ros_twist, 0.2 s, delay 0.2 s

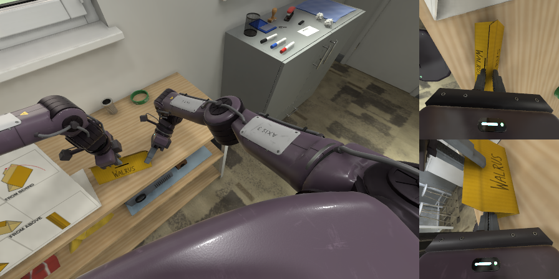R 508 83 28, -41 71 -57, 81 0 -59, 1. L 520 178 75, 14 0 -99, 99 0 14, 15. Base. Camera 122 -25 650, 51 -21 -83, -37 -93 0

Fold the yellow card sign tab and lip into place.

right_twist: {linear: {x: 0.000, y: 0.000, z: 0.000}, angular: {x: 0.00, y: 0.00, z: 0.00}}
right_gripper: {position: 0.000}
left_twist: {linear: {x: 0.013, y: 0.000, z: 0.003}, angular: {x: 0.03, y: -0.54, z: 0.01}}
left_gripper: {position: 0.008}
cmd_vel: {linear: {x: 0.000, y: 0.000}, angular: {z: 0.00}}
